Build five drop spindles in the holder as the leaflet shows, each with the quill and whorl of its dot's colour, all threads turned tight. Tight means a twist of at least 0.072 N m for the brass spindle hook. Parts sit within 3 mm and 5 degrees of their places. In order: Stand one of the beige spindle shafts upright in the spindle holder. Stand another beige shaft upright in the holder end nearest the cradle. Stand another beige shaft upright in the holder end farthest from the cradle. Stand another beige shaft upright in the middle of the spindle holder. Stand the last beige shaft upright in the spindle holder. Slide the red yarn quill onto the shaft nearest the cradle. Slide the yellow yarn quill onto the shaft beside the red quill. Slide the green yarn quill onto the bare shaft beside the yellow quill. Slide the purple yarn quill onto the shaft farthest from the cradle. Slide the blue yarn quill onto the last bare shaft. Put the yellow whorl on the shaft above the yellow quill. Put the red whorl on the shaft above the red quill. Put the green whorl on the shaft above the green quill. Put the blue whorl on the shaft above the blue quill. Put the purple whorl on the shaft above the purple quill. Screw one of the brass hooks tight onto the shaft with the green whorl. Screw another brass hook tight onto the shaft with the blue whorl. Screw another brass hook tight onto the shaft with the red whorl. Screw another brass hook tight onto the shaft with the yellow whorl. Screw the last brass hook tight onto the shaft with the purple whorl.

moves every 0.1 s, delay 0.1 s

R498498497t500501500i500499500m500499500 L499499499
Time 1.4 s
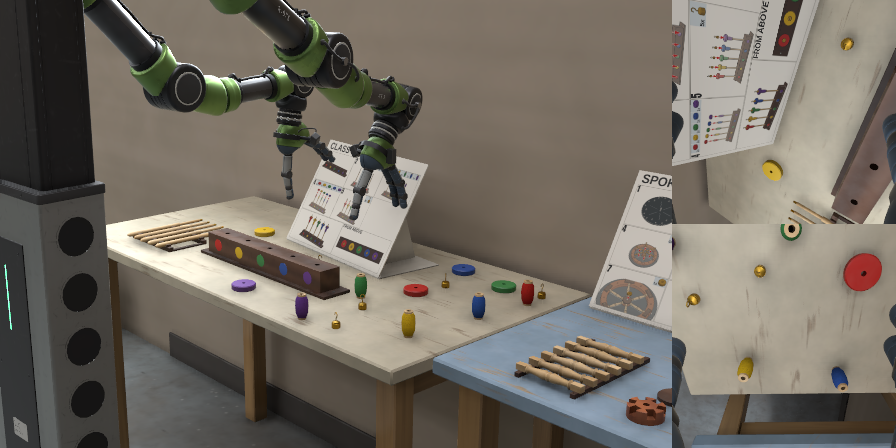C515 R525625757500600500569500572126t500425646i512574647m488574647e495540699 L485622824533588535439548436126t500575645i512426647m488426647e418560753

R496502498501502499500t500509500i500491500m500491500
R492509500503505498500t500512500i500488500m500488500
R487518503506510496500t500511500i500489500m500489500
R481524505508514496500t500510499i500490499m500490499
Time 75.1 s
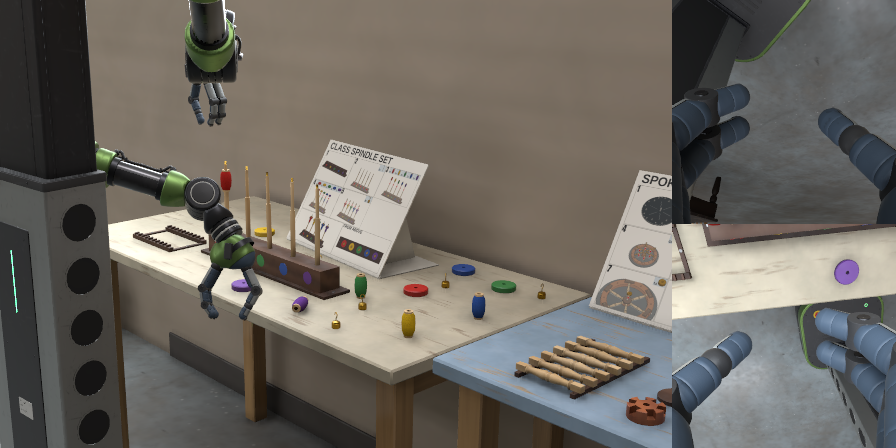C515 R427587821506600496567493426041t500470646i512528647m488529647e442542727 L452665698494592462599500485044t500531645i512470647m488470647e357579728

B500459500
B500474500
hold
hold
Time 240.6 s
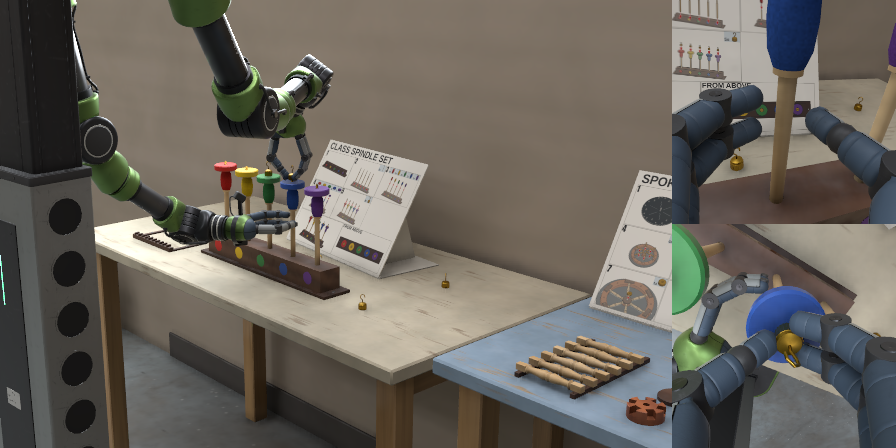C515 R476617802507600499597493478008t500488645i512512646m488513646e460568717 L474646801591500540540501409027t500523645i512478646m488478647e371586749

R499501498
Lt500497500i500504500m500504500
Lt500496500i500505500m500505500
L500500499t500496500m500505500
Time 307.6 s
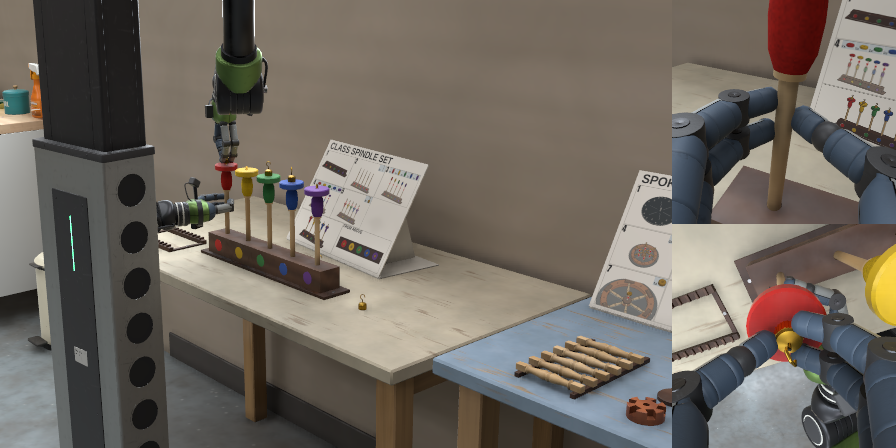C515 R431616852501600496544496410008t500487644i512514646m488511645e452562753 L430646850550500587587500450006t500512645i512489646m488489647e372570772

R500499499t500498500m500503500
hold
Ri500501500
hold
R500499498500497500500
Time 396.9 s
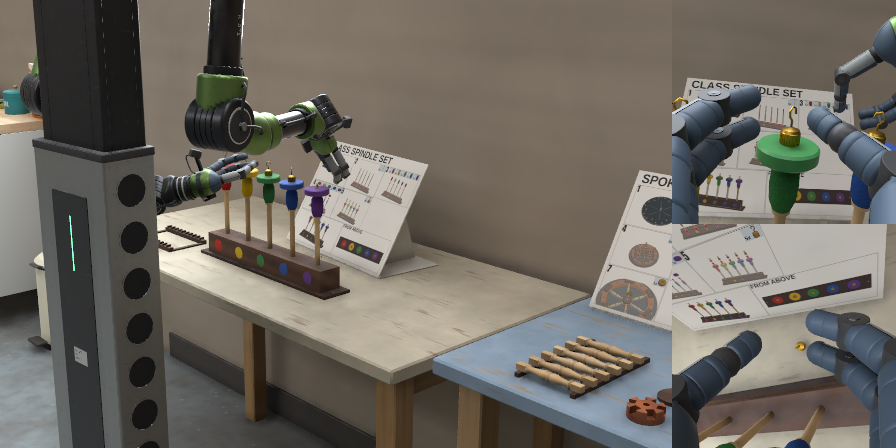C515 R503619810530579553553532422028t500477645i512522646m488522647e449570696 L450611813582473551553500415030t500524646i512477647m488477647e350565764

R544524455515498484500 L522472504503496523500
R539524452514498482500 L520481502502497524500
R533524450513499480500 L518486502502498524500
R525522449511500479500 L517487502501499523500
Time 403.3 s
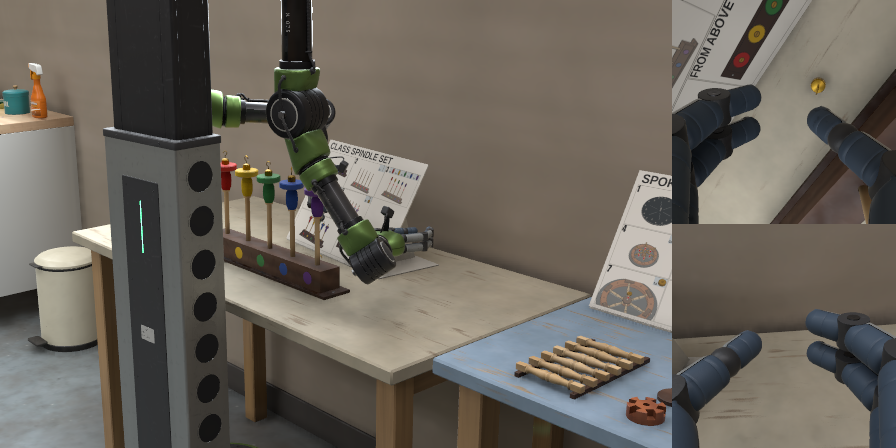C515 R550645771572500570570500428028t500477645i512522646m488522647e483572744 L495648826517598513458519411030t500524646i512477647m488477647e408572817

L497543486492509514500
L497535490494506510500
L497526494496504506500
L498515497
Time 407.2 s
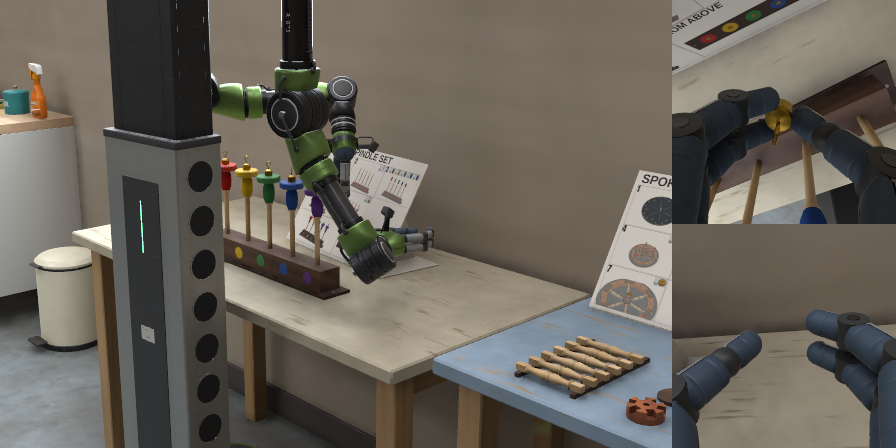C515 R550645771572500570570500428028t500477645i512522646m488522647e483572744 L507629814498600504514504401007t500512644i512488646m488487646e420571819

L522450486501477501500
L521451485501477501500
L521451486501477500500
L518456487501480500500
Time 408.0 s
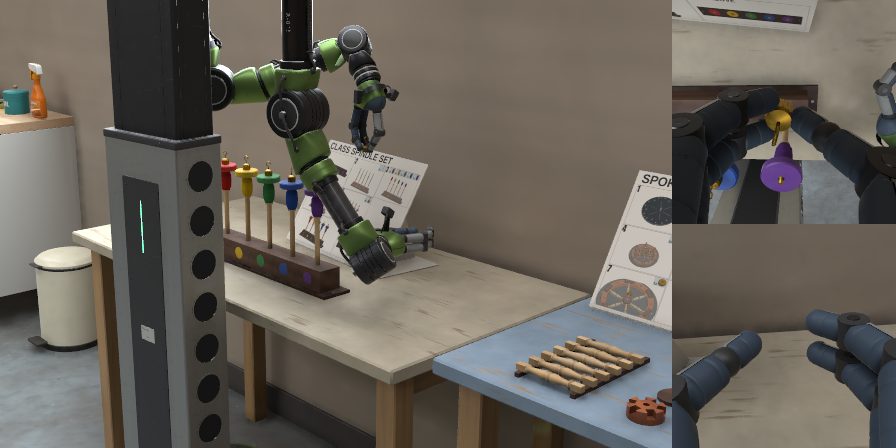C515 R550645771572500570570500428028t500477645i512522646m488522647e483572744 L521600806495600504558506419007t500512644i512488646m488487646e430568817

L500495499500498500500
hold
hold
hold
hold
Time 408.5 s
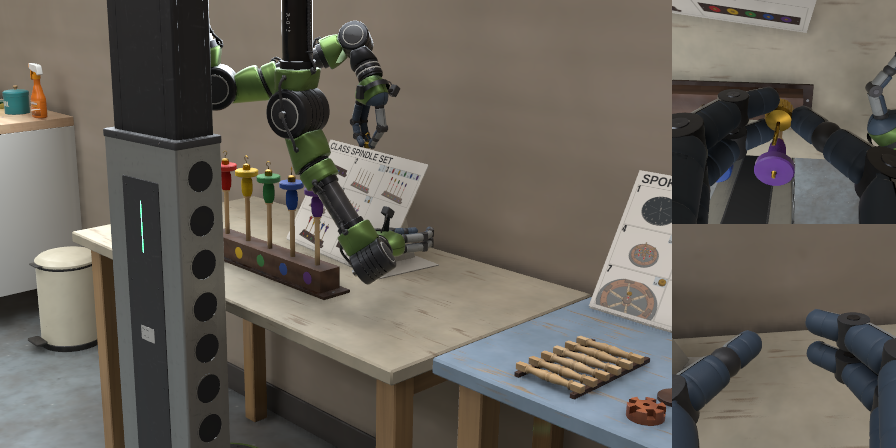C515 R550645771572500570570500428028t500477645i512522646m488522647e483572744 L522598806495600504561506421007t500512644i512488646m488487646e432568817

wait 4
B498502500
L498499499 B491509500
B481518500
B471528500
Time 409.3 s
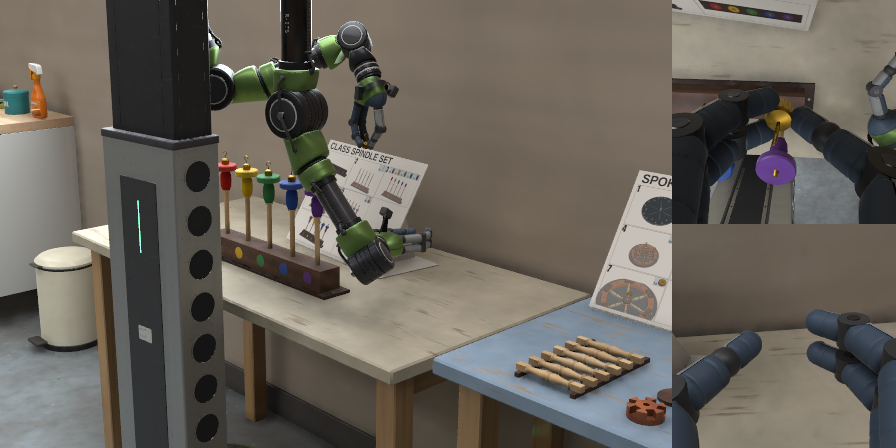C515 R548645771572500570570500428028t500477645i512522646m488522647e481572744 L520599806494600504560506421007t500512644i512488646m488487646e430568817

B463535500
B457541500
B453544500
B453545500
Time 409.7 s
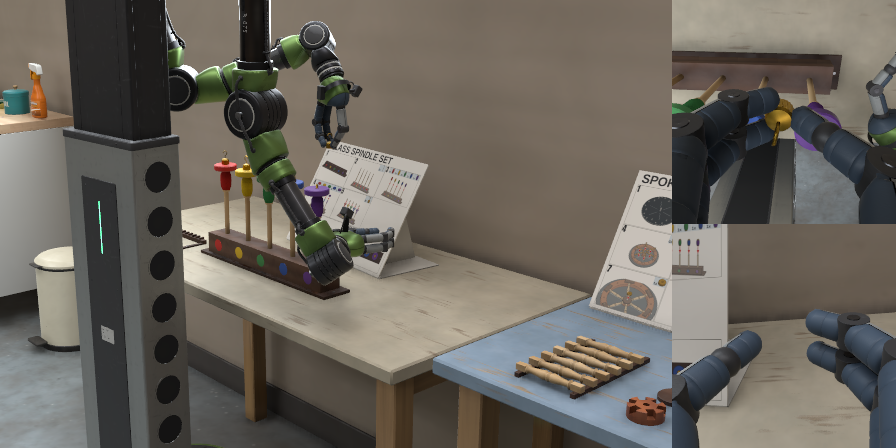C515 R524644770572500570570500428028t500477645i512522646m488522647e461572743 L495598804495600504560506421007t500512644i512488646m488487646e409568815

B456542500
B461537500
L502501501 B468531500
B476523500
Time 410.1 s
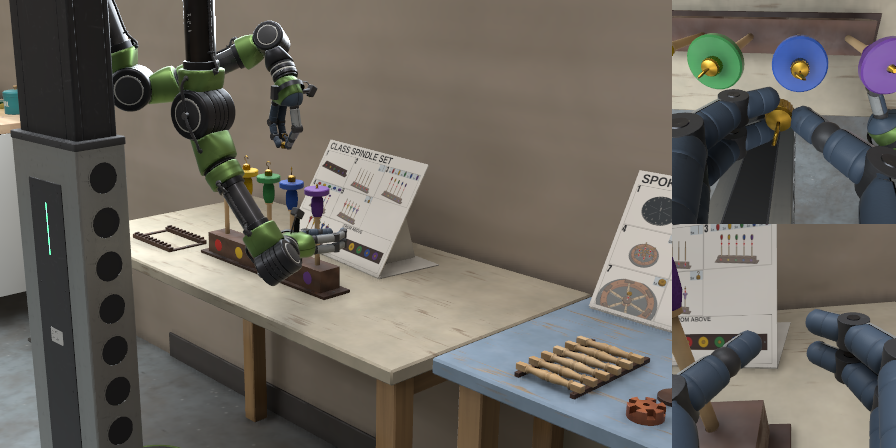C515 R499644768572500570570500428028t500477645i512522646m488522647e436572741 L471598802495600504561506421007t500512644i512488646m488487646e384568814

B486514500
hold
hold
hold
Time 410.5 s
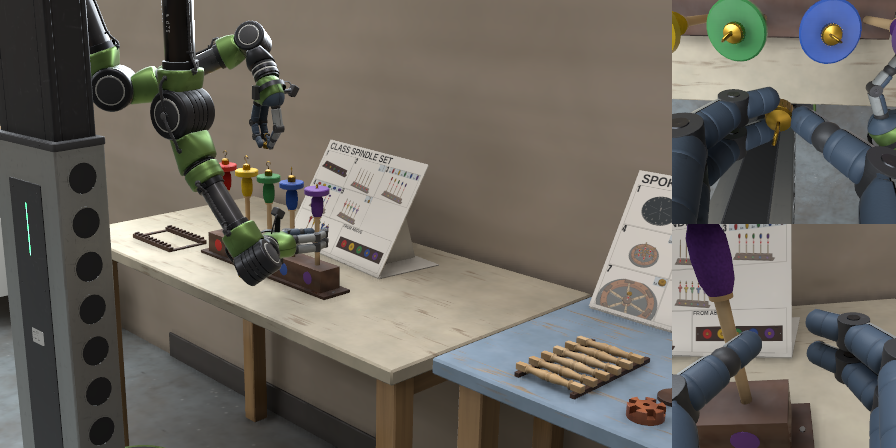C515 R492644768572500570570500428028t500477645i512522646m488522647e426572741 L463598802495600504561506421007t500512644i512488646m488487646e374568813

hold
hold
hold
hold
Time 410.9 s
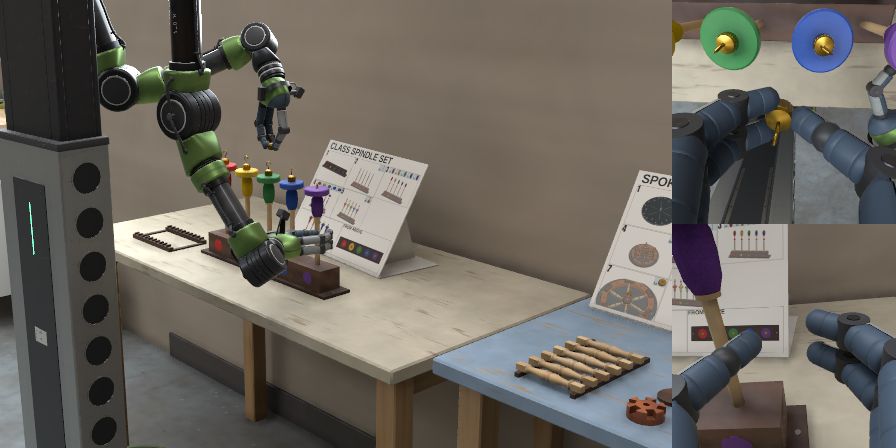C515 R493645768572500570570500428028t500477645i512522646m488522647e426572741 L465598802495600504560506421007t500512644i512488646m488487646e375568813

Lt500493497m500509496
hold
hold
Lt500491497i500508497m500509497
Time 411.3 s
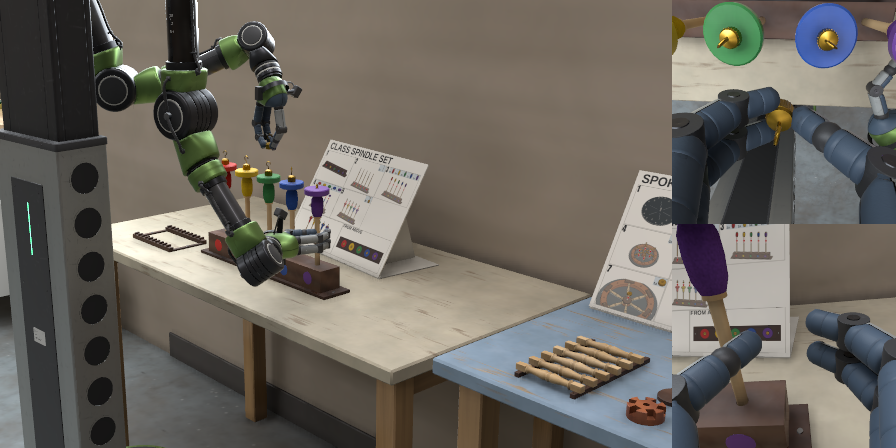C515 R493645768572500570570500428028t500477645i512522646m488522647e426572741 L464598802495600504560506421007t500513644i512489646m488488645e374568813

Lt500490496
L498499499
R491499506 L503502495501496500500
R482499514 L511506489501492500500
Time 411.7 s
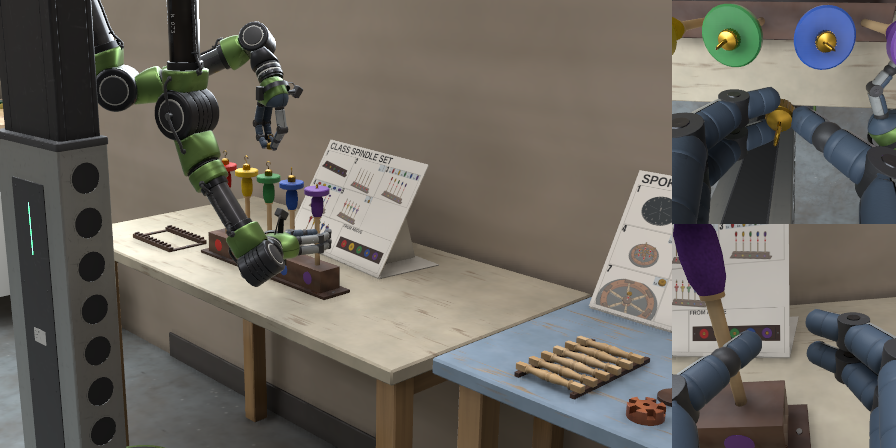C515 R493645768572500570570500428028t500477645i512522646m488522647e426572741 L465598802495600504561506421007t500513644i512489646m488488646e375568813

R474499521 L523510482502486500500
R469499522 L532511476502482500500
R475499519 L538513471502480499500
R485499515 L541515467502479499500t500491497
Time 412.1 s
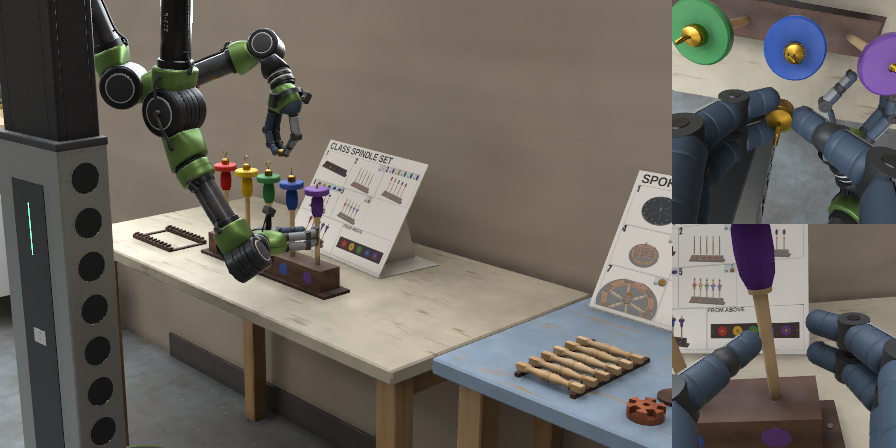C515 R484645774572500570570500428028t500477645i512522646m488522647e419571745 L473602796493600505573508432007t500513644i512489646m488488646e379566811

R494499510 L539517467501481499500
R498499505 L535518469500483499500i500507498
L525518477500488499500t500492497m500508497
L515517485500492499500i500506498m500507497
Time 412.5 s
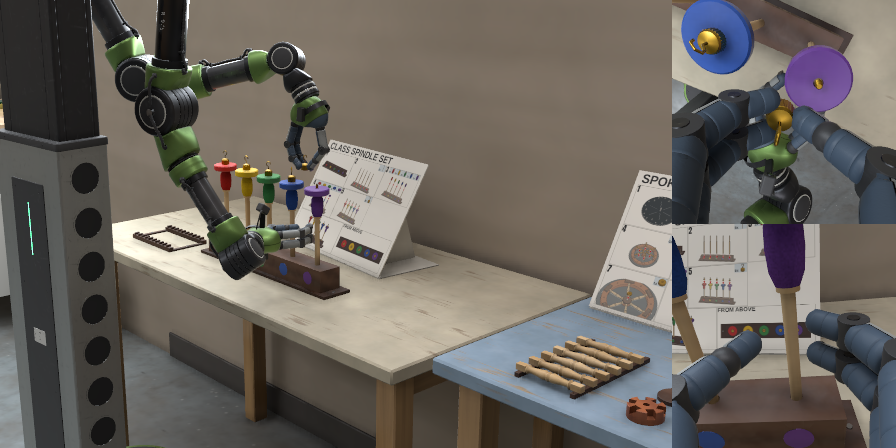C515 R482644778572500570570500428028t500477645i512522646m488522647e415570746 L487608785492600504586509450007t500513645i512489646m488488646e390562806

L506512493t500493497
Lt500494498i500505498m500506498
hold
hold
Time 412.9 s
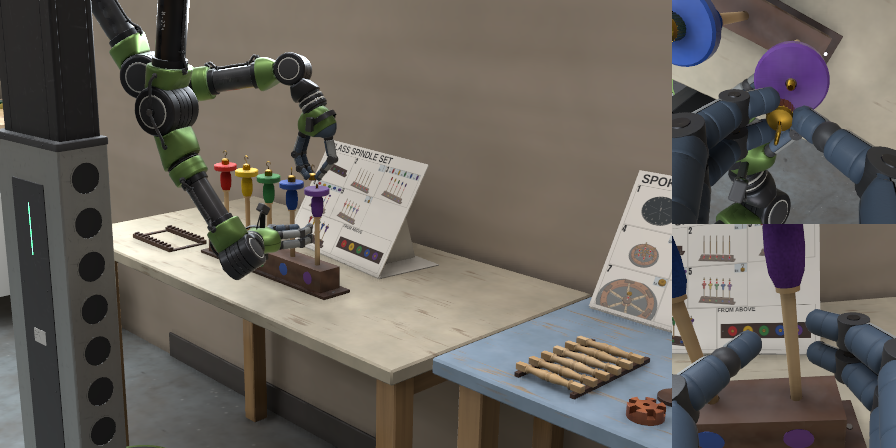C515 R482644778572500570570500428028t500477645i512522646m488522647e415570746 L490612782492600504589509454007t500513645i512489646m488488646e394560804

Lt500494498i500504498
Lt500495498m500505498
hold
L498499500
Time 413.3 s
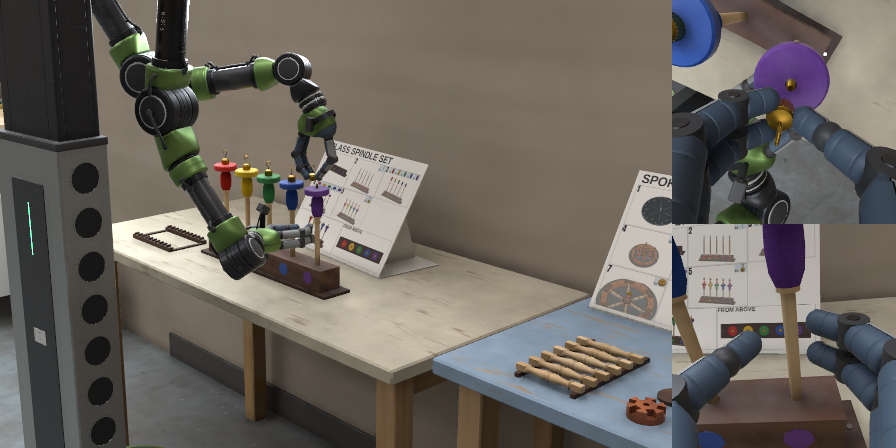C515 R482644778572500570570500428028t500477645i512522646m488522647e415570746 L490612782492600504589509454008t500513645i512489646m488488646e394560804

R498499501
Lt500493497i500505498m500506497
Lm500507497
hold
Lt500492497i500507497m500508497
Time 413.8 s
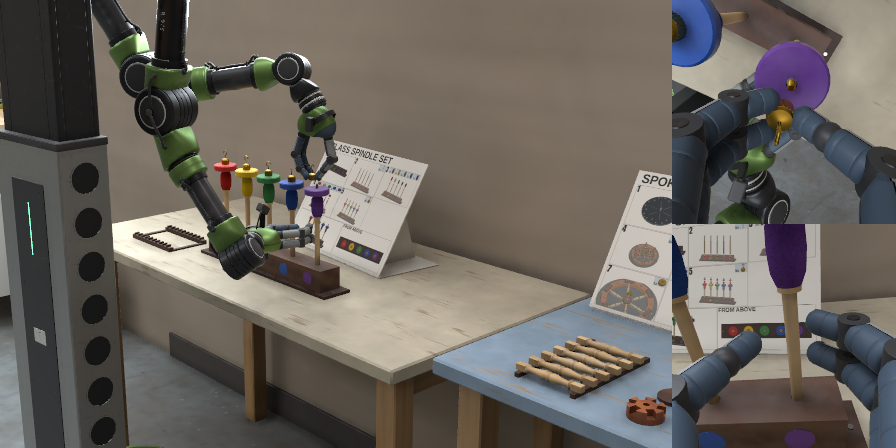C515 R482644778572500570570500428028t500477645i512522646m488522647e415570746 L490612782492600504589509454007t500513645i512489646m488488645e393560804

Lt500491497
L500500501500500499500
L504503505500500497500
R502500502 L506506508500500495500
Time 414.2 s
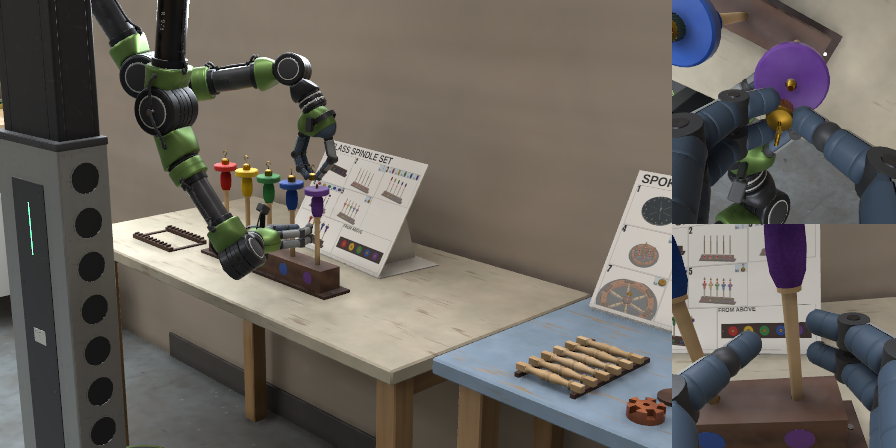C515 R482644778572500570570500428028t500477645i512522646m488522647e415570746 L490612782493600504589508454007t500513645i512489646m488488645e394560804

R511501509 L505508507
R518503514 L501509503
R520504516 L499508500t500493497i500506498m500507497
R516503513 L499507499
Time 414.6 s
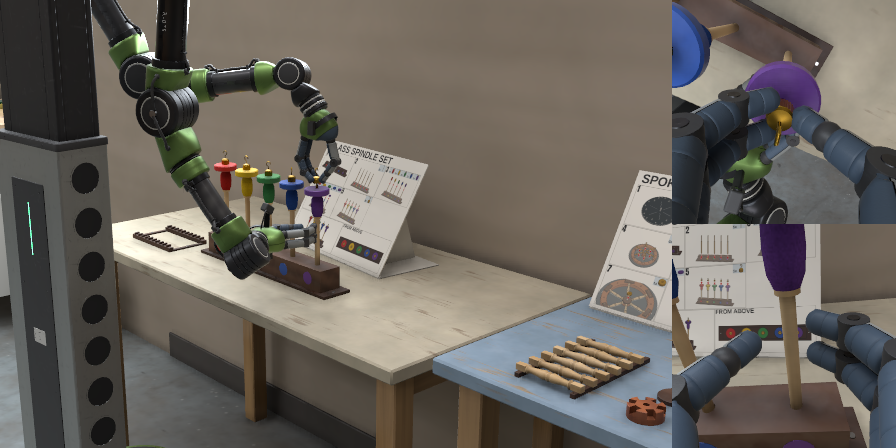C515 R486645780572500570570500428028t500477645i512522646m488522647e416571743 L492615785497600504589505454007t500513645i512489646m488488645e393560805

R510501508 Li500505498
hold
Lt500492497i500506498
Rt500505500i500496500m500495500 Lt500491496i500507497m500508497
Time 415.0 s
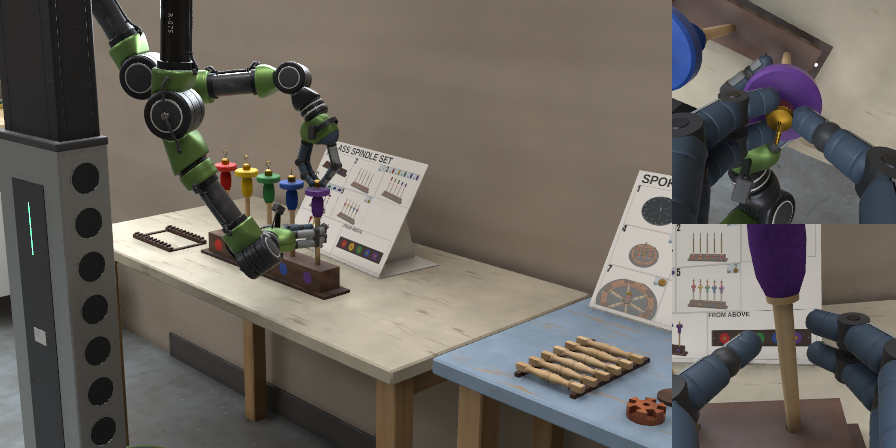C515 R490646784572500570570500428028t500477645i512522646m488522647e420571740 L492617784497600504589505454007t500513645i512489646m488488645e393560805

hold
Ri500496500m500495500
Rt500505500i500496500m500495500 Lt500490496i500508497m500509497
Rt500505500i500496500m500495500 L498500500
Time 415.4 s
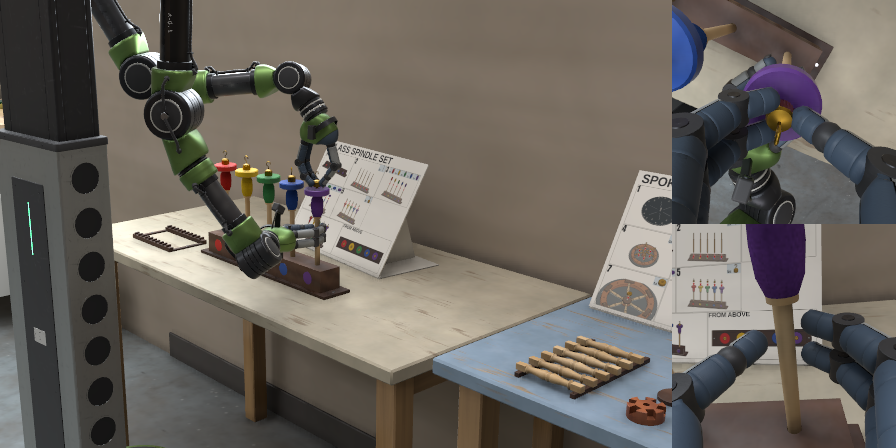C515 R490646784572500570570500428020t500481645i512519646m488518647e420571740 L492617785497600504589505454007t500513644i512489646m488488645e393560805

Rt500505500i500496500m500495500
Rt500505500i500496500m500495500 Lm500509496
Rt500504500i500496500m500496500
Rt500500501i500496500m500500499
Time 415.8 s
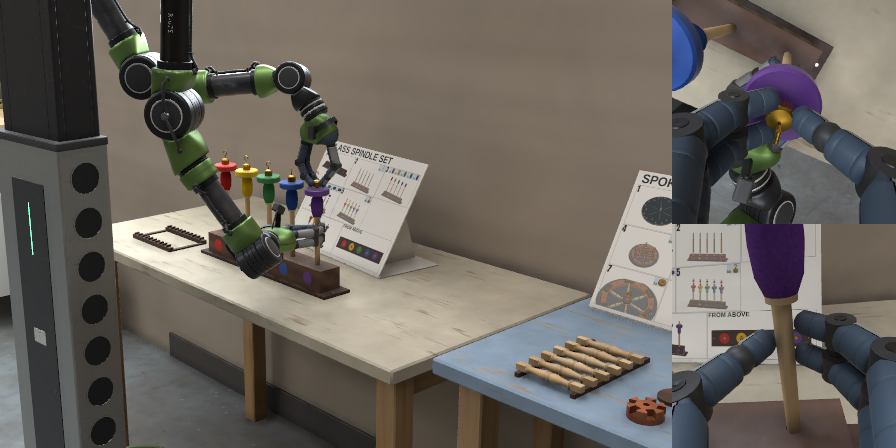C515 R490646784572500570570500428011t500486645i512515646m488513647e420571740 L492617785497600504589505454007t500512644i512489646m488489645e393560805

Rt500502499i500499500m500497499
Rt500507496i500496498m500493497
Rt500513494i500493497m500489496
Rt500514494i500490496m500488496
hold
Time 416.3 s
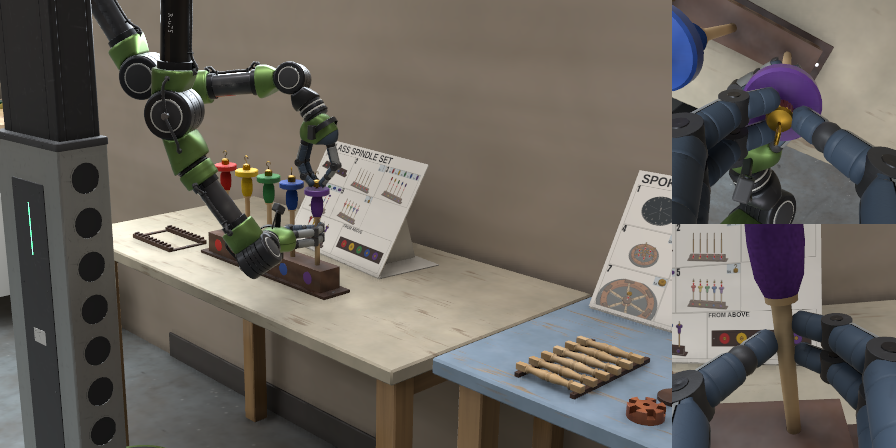C515 R490646784572500570570500428007t500489645i512513646m488512647e420571740 L492617785497600504589505454006t500513644i512489646m488489645e393560805

hold
Rm500488495
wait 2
R499500499500496500500 L498500500499520500500
R499500499500492500500 L498500500498540500500
R500499498500488500500 L498500500497559500500
R500499498500487500500 L498500499498567500500
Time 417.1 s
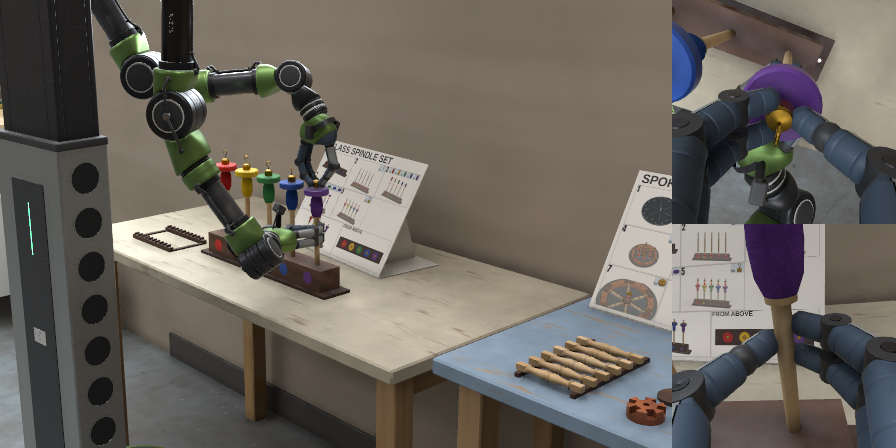C515 R490646784569500572572500431007t500488645i512512646m488512647e422571740 L492617784497600504579505438006t500513644i512489646m488489645e394559806

R501499498500486500500 L498500499498572500500
R501499498500486500500 L498500499499573500500
R500499499500485500500 L497500499499574500500
R500499499500485500500 L496500500499573500500
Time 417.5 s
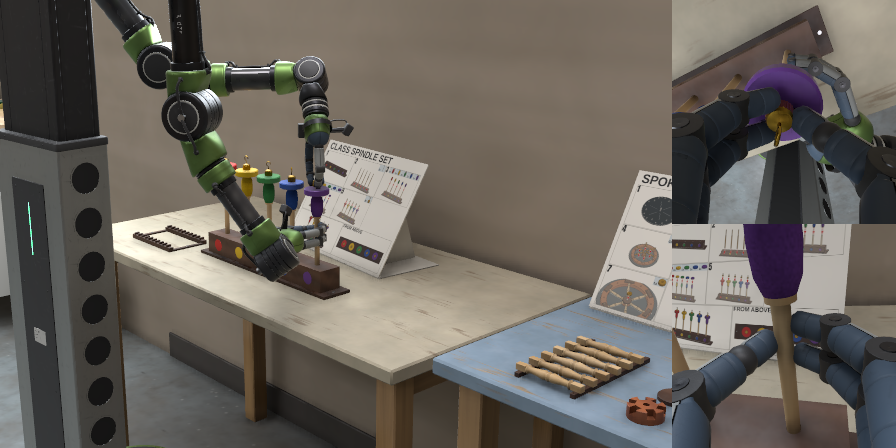C515 R491646784557500582582500443007t500488645i512512646m488512646e431572738 L492617784500600504509504400006t500513644i512489646m488489645e404553808

R500499499500486500500 L496500501499570501500
R500499499500488500500 L496500501499563501500t500492497i500506498m500507498
R499499500500491500500 L496500500500546502500t500497499i500502499m500502499
L496500500500525501500t500501500i500499500m500499500
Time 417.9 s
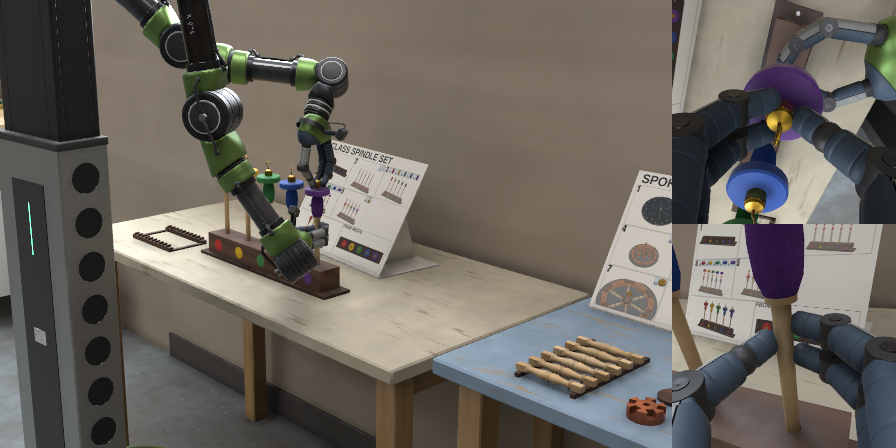C515 R491646783542500591591500458007t500488645i512512646m488512646e441571736 L491617784503600502432504427006t500513644i512489646m488489645e418541805

R498499500500502500500 L497499500500494501500t500502500i500498500m500498500
R497499501500508500500 L498499500500466500500t500503500i500498500m500498500
R496499502500513499500 L499499500500444500500i500498500
R496499502500516499500 L499498500500434500500
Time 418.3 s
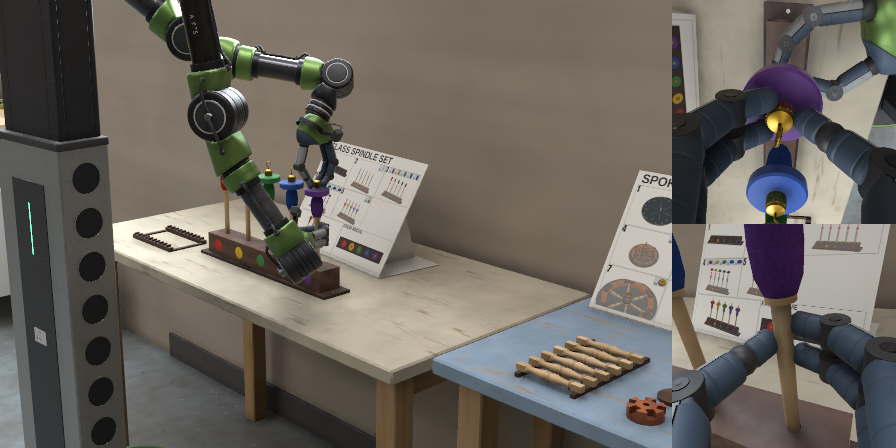C515 R491646783542500591591500458007t500488645i512512646m488512646e441571736 L491617784502600502428503431011t500515645i512487646m488486645e419539805

R496499501500517500500 L500498499500429500500
R497499500500517500500 L500498499500428500500
R498500501500517500500 L500498499500427499500
R497500502500517500500 L500498500500428499500
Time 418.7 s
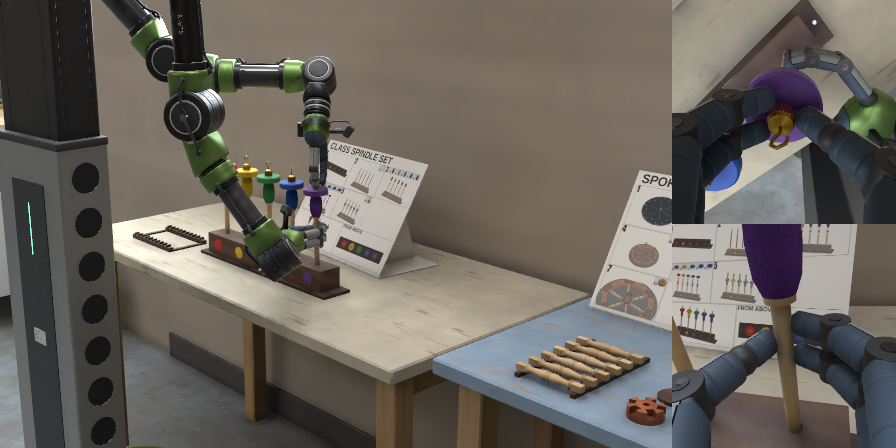C515 R490646784558500581581500442007t500488645i512512646m488512646e429572738 L492617784499600504501504400014t500516645i512485646m488485645e406552808

R497500502500517500500 L500498500499431499500i500499500
R497499501500515500500 L500498500499437499500t500498501i500502501m500501501
R497499500500511500500 L500498500499454498500t500497501m500502501
Rm500490496 L500498499500476499500
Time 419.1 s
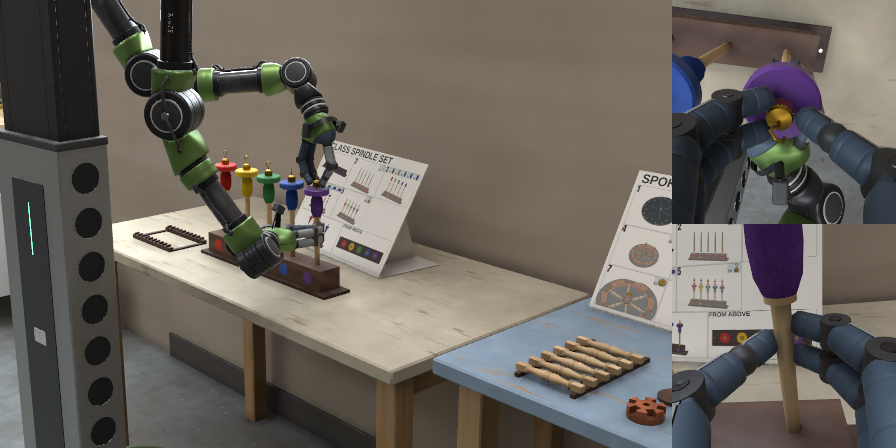C515 R490646784573500568568500427007t500488645i512512646m488512646e419571740 L492616785497600502575504434014t500516645i512485646m488485645e395559807

R499500500500499500500 L499499499500508500500t500499499i500501499m500501500
R500500499500492500500 L498500499501535500500t500495497i500504498m500504498
R500500499500487500500 L497500499500556500500t500496498
R501499498500484500500 L497499499500566500500t500496498i500505498
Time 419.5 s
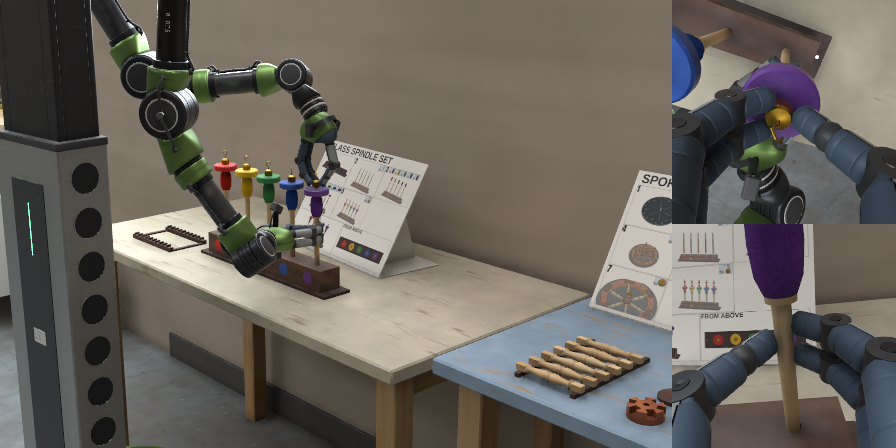C515 R490646784574500567567500426007t500488645i512512646m488512646e418571740 L492616784497600502578504438010t500514645i512486646m488486646e394559806

R501499498500483500500 L498499499499571500500t500494498i500505498m500504499
R501499498500483500500 L498499499499573500500t500493497i500506497m500505498
R501499498500483500500 L497499499499573500500t500492496i500507497m500506497
R500499498500483500500 L496498500499573500500t500491496i500507497m500507497
